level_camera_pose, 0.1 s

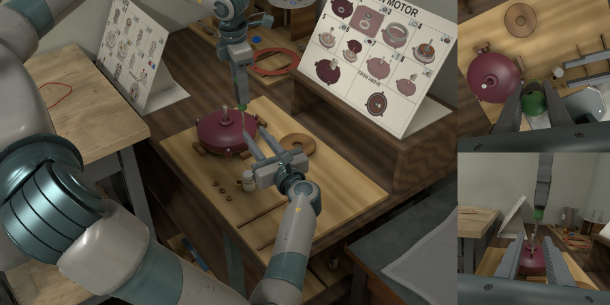R -1 853 1034, -39 0 92, 92 0 39, 34. L -28 783 1114, 4 100 1, 30 -1 -95, 33. Base. Camera 1055, -5 66 75, 100 8 0
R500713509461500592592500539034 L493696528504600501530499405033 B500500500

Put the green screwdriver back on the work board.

R499713510461500592592500539034 L492695526504600501538499408000
